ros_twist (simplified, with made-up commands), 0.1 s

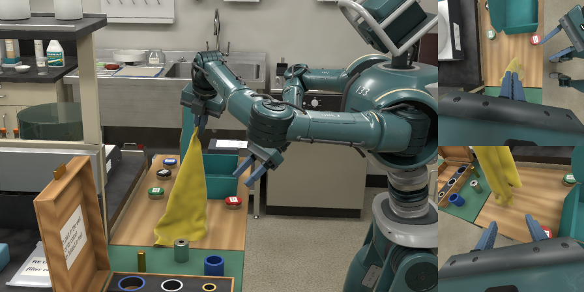R 417 -91 130, 66 39 -65, 52 -85 1, 60. L 532 -2 304, 16 -37 -91, -94 21 -26, 2. Base. Camera 339 1445 760, 9 -94 -33, -100 -10 1

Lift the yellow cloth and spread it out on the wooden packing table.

right_twist: {linear: {x: 0.084, y: 0.000, z: 0.011}, angular: {x: -0.14, y: 0.17, z: 0.87}}
right_gripper: {position: 0.060}
left_twist: {linear: {x: -0.029, y: 0.087, z: 0.002}, angular: {x: 0.06, y: -0.07, z: -0.20}}
left_gripper: {position: 0.000}
cmd_vel: {linear: {x: 0.000, y: 0.000}, angular: {z: 0.00}}
